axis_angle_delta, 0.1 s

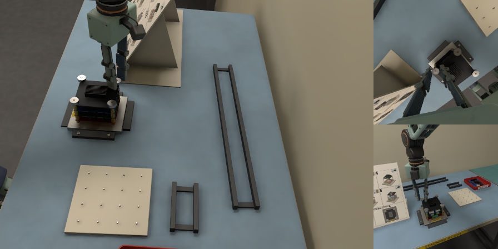R 463 182 97, 0 0 -100, -48 -88 0, 28. Base. Camera 585 -499 675, 6 68 -73, 100 1 9

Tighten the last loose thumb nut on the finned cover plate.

position: 0.0 0.0 0.7
base: 0.0 0.0 0.0
